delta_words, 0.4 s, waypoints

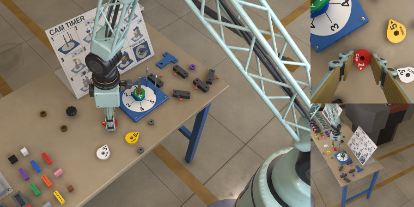R -122 1034 679, 0 100 0, 9 0 -100, 47. Camera 1860, 4 80 59, 100 -5 0

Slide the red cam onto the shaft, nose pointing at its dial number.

R up 10 close 11
